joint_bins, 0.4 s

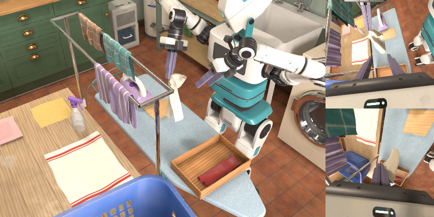R joints 144 36 -110 107 -63 66 159, 464 -74 1230, 43 27 -86, -90 8 -43, 2. L joints 144 48 -111 101 -40 71 131, 425 104 1271, 19 -55 -82, -96 8 -28, 56. Torso joints 397. Base. Camera 1276 843 2102, -49 -58 -66, -76 65 -1

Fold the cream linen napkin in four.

128 128 128 128 128 128 128 6 122 109 135 115 143 128 138 94 128 128 128 128
